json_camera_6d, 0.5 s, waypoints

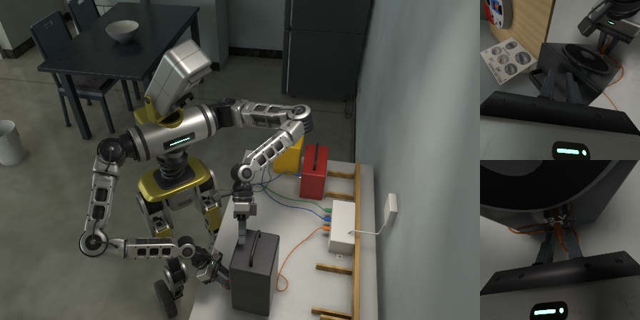R -37 424 1380, 68 64 36, -24 65 -72, 23. L 7 249 1232, 0 100 -1, 8 1 100, 19. Base. Camera 1274, -3 -75 -66
{"right": {"position": [-0.037, 0.424, 1.380], "rotation": [0.695, -0.407, -0.593, -0.235, 0.651, -0.722], "gripper": 0.023}, "left": {"position": [0.007, 0.249, 1.232], "rotation": [-0.997, -0.003, 0.078, 0.078, 0.010, 0.997], "gripper": 0.019}, "base": [0.000, 0.000, 0.000]}

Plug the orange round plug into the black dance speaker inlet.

{"right": {"position": [-0.048, 0.409, 1.369], "rotation": [0.696, -0.406, -0.593, -0.236, 0.651, -0.722], "gripper": 0.023}, "left": {"position": [0.007, 0.243, 1.226], "rotation": [-0.997, -0.003, 0.080, 0.080, -0.020, 0.997], "gripper": 0.021}, "base": [0.000, 0.000, 0.000]}
